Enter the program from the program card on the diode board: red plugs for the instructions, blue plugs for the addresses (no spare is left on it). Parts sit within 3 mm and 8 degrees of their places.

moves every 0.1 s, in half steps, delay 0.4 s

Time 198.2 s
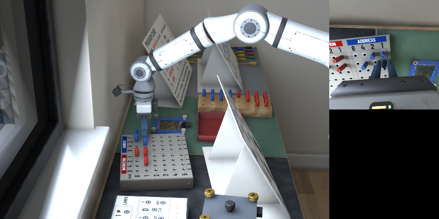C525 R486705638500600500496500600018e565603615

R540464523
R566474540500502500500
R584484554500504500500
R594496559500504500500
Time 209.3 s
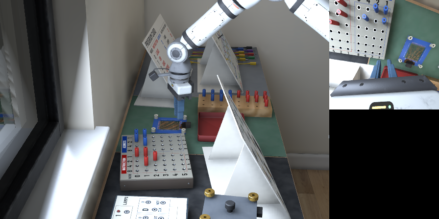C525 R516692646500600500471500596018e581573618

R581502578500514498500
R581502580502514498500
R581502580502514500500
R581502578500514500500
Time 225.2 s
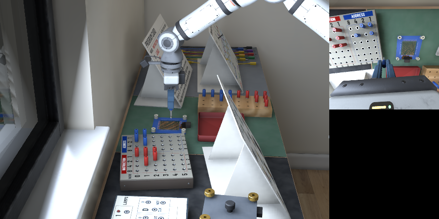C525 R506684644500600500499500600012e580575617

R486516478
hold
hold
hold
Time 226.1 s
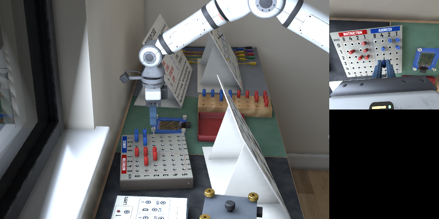C525 R493688624501600500496500600012e572582607

R502538500500500502500
R502540500
R500538500
R500530500
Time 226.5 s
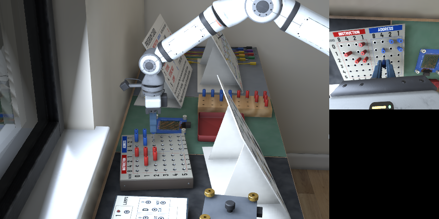C525 R493697624501600500496500600012e569587607

hold
R500506500
hold
hold
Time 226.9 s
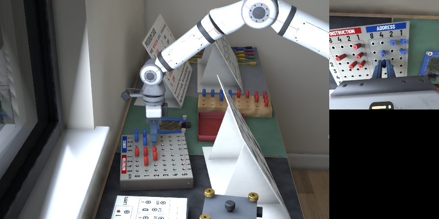C525 R493704624500600500496500600012e567591608

R500500500
hold
hold
hold
R500500500500500500510
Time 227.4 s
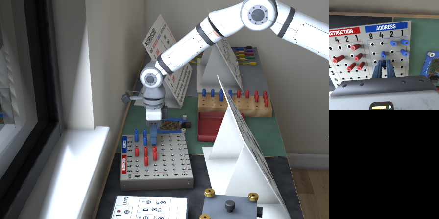C525 R493705624500600500496500600012e567591608

R500500500500500500506
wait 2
R500494500
R500478500
R502464500
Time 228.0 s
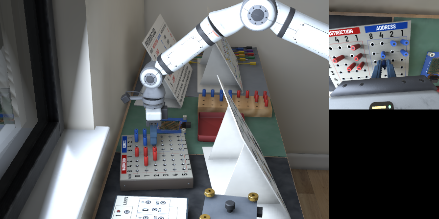C525 R493705624500600500496500600018e567591608

R502454500
R507456509
R523462531500498500500
R540472553
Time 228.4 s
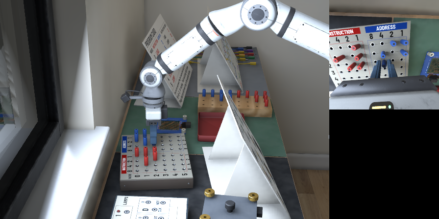C525 R493703624500600500496500600018e568589608

R556482573500498500500
R565492584500496498500
R568498589
R570500587500500500500
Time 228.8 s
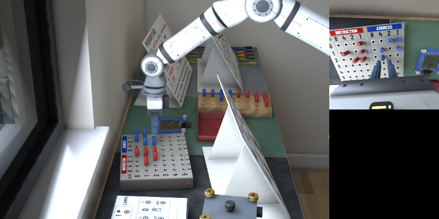C525 R496695628500600500495500600018e573582610

R573500583500504500500
R575502581500506500500
R575502581502506500500
R577502582502506500500
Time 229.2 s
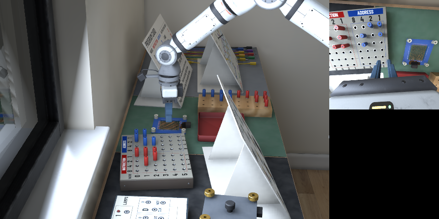C525 R508693642500600500493500600018e578578617

R577500582500508498500
R577502582500508498500
R575502581500508498500
R575500581502506500500
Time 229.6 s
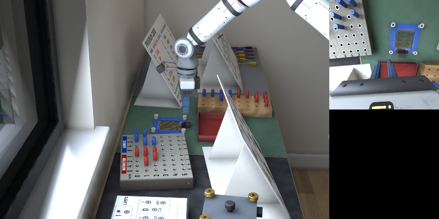C525 R523693659500600500497500600018e585573626

R577500582500506500500
R577502580500508500500
R575504581500508500500
R572508577502508498500
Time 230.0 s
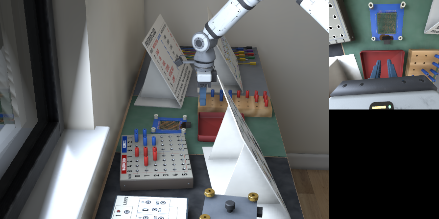C525 R538694675500600500502500600018e593571635

R565514568502506498500
R550520552500504500500
R532522534500502500500
R518520518500502500500
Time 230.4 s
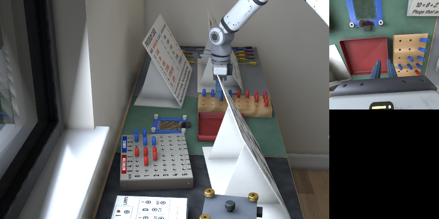C525 R554694691500600499507501600018e601570644

R507512507
R502502502
hold
hold
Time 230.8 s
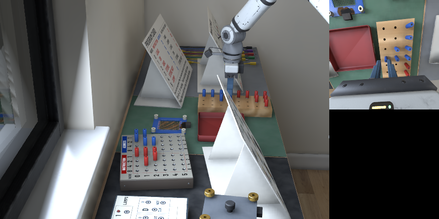C525 R565698703500600500510501599018e606573651

hold
R500510500
R500520500
R500528500
R500530500
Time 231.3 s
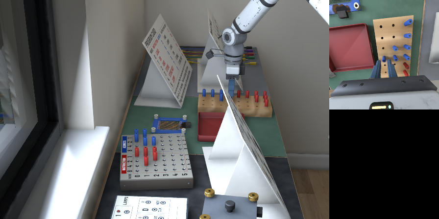C525 R566699704500600500511500599018e606574652

R500526500
R500520500
R500510500
hold
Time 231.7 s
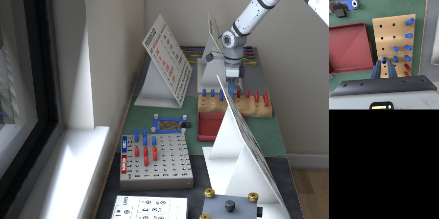C525 R566703704500600500511500599018e605577654

hold
R500500500500500500482
hold
hold
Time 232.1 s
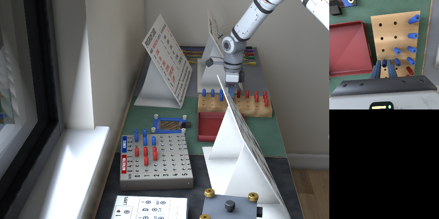C525 R566707703500600500511500599018e604578655

hold
R500496500
R500476500
R500452500
R500426500
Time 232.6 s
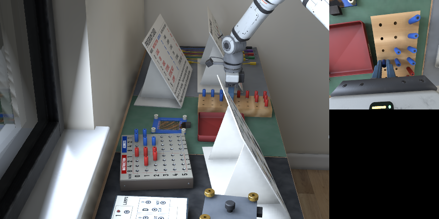C525 R566707703500600500511500599012e604578655

R496414496
R477420475500498500500
R455438452
R433464432500496498500
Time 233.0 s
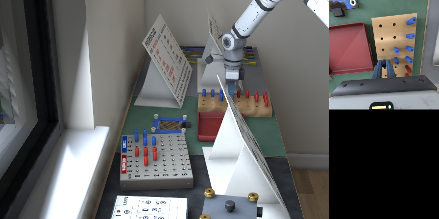C525 R565702704500600500511500599012e606576653

R422484422500494500500
R417494418500494500500
R419498416498496500500
R419498416498496500500
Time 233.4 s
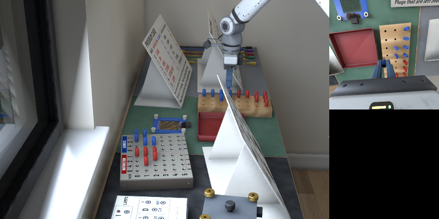C525 R561687699500600500510500600012e607567646

R419500416500496502500
R419498418500496502500
R419500418500494502500
R419500416498494500500
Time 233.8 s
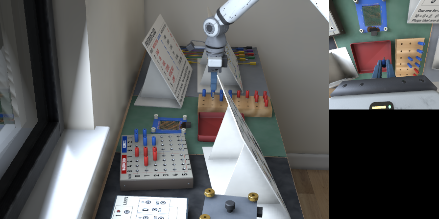C525 R545684683501600500506500600012e599566637

R417500416498496500500
R417498416500496500500
R419500418500494502500
R419500418500494502500
